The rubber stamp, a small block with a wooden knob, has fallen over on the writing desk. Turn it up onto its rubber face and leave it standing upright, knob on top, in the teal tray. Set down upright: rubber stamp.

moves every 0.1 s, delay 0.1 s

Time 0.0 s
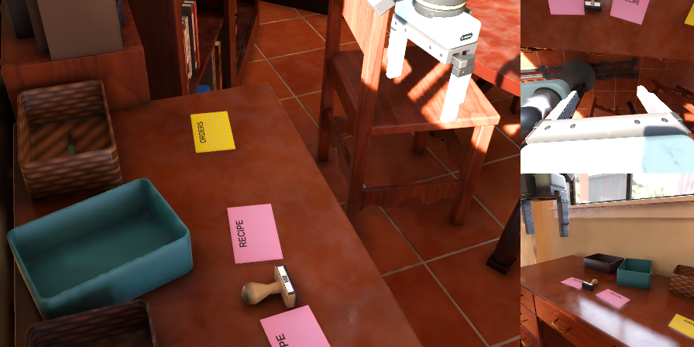C541 R557618428500600500456500590110e627556371

hold
R494503496
R484509490500500499500
R474515485501501497500
R468519481502502495500
R465522478503502493500
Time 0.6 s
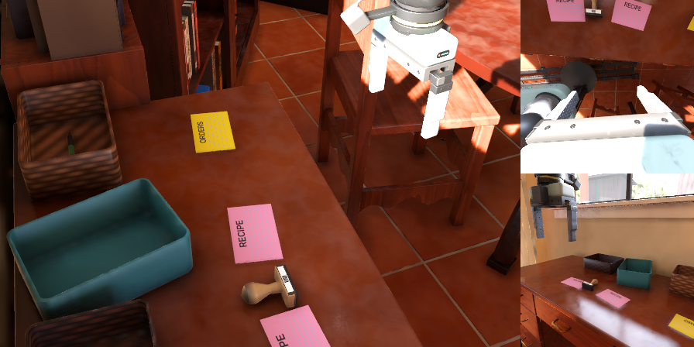C541 R547624422504600501457501591110e619557370

R462524477503502492500
R461526477504503492500
R462527477504503492485
R463528477503503492500
R463529478503503492471
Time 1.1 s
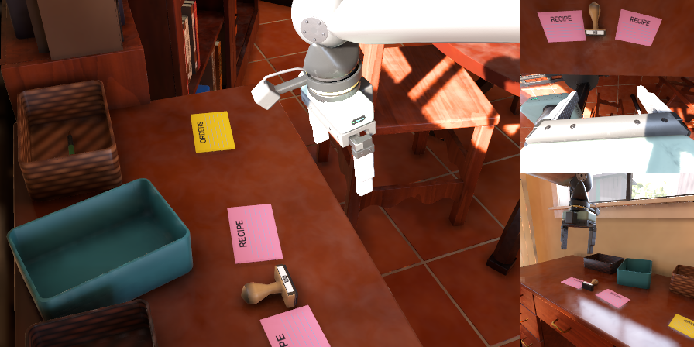C541 R526638410520598507462501593110e594565366

R464531478504503491500
R465532479504503491460
R467533480504503491460
R470533481503503491480
R474531484503503492500
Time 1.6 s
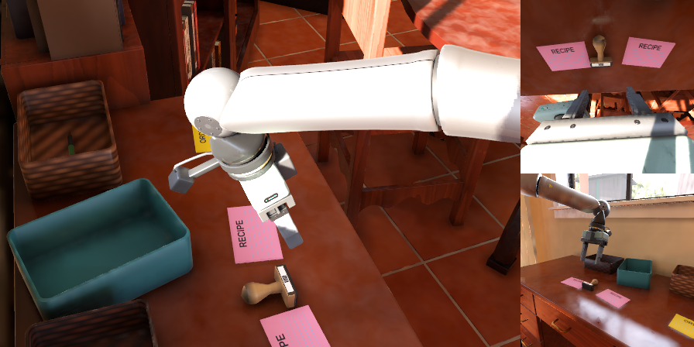C541 R507656399538592512468501595066e568583362

R479528488503503494500
R484524490502502496500
R488520492501501498500
R492513496
hold
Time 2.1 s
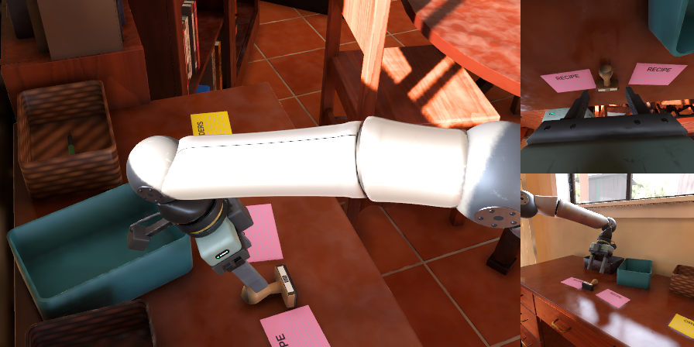C541 R499668394545588514471500596066e557596360

R500501500
hold
hold
R501504500500500498500
R502512500501500495500
R503519501502500493500
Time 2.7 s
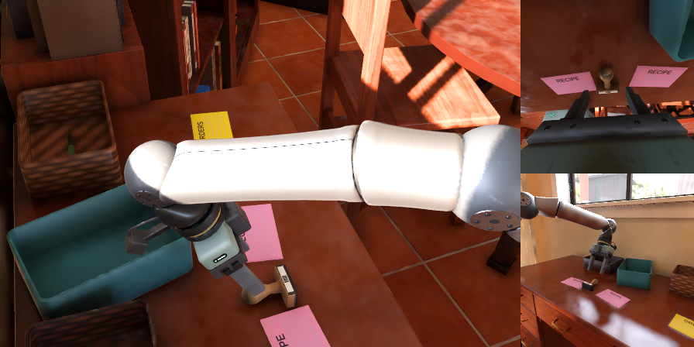C541 R499670394547587514471500596066e556598360

R503522501503500492500
R503522501502500494500
R502519500501500497500
R502514500
R501510500
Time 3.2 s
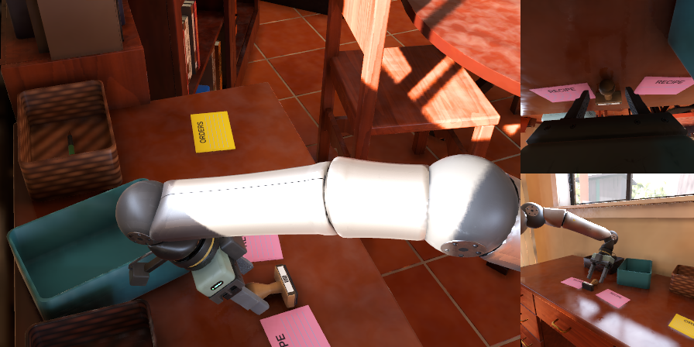C541 R501680394555582516471500596066e551606360

R500506500
hold
R500501500
R500500500500500500460
R500500500500500500460
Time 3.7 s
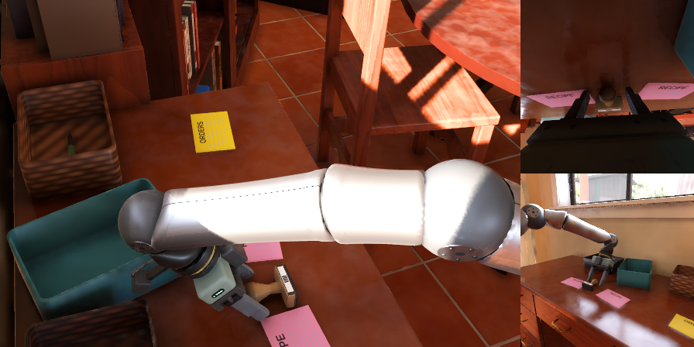C541 R501683394555582516471500596066e551606360

R500500500500500500460
R500500500500500500470
hold
hold
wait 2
R500489500
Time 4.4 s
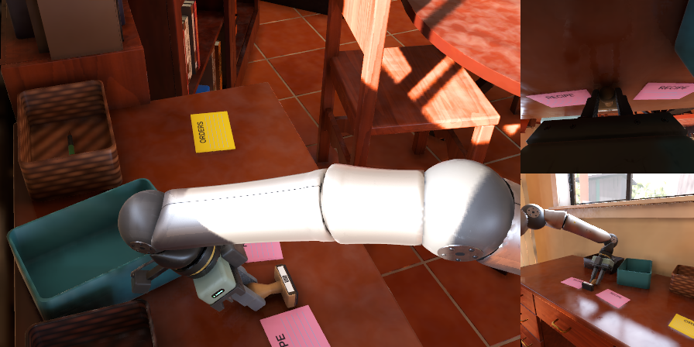C541 R501683394555582516471500596029e551606360

R499477501499499501500
R496468502498499505500e510483500
R492465502496499510500e514477501
R489466502494499514500
R487471503493499517500
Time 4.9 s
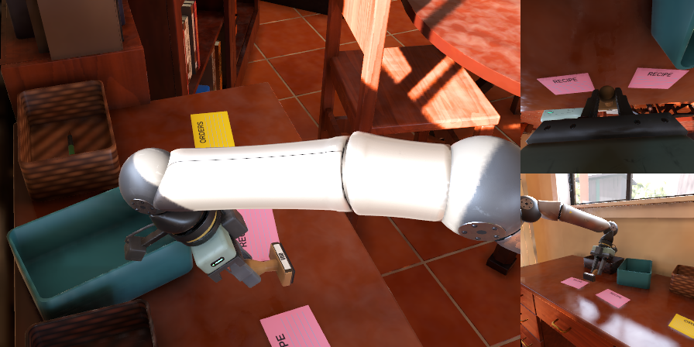C541 R498667395543590512470501595029e557596361

R485476504493499518500
R483477505493498518500
R480480506493498518500
R478481505493499518500
R476483506492499518500
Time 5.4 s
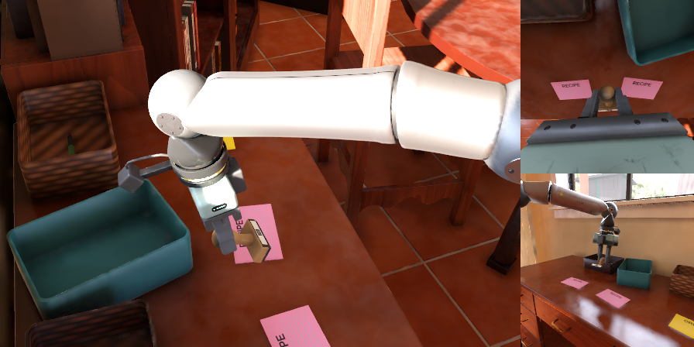C541 R488655398510599501466503594029e566585367

R474485507492498518500
R472487507493498518500
R471488507493499518500
R471490508493499518500
R469492508493498518500
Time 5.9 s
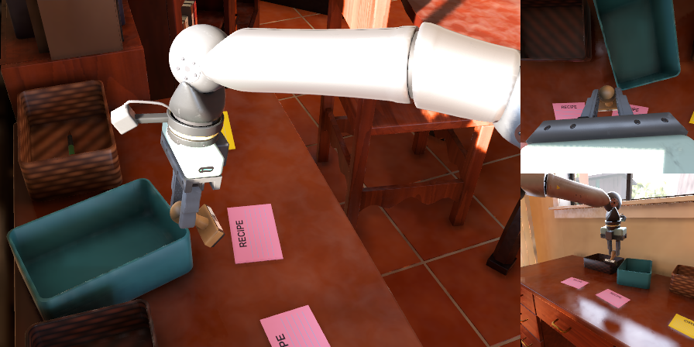C541 R472648402477596487462503593029e569583375

R469494508493498518500
R469496508492499518500
R469497508492499518500
R469498508493498518500
R471501507493498518500
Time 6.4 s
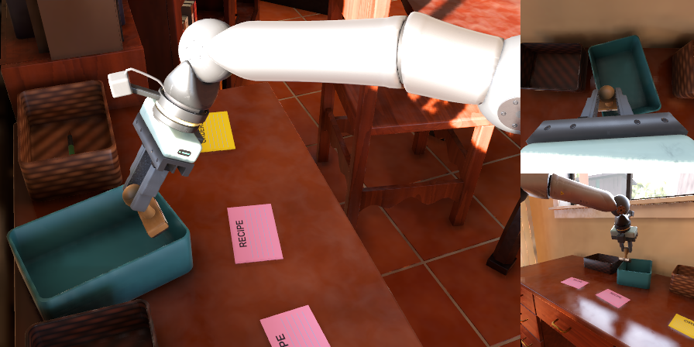C541 R455645406447581474458502591029e568586385

R474502507493498517500
R477503506494499515500
R479504505495499513500
R481505505496499510500
R483506505497500506500
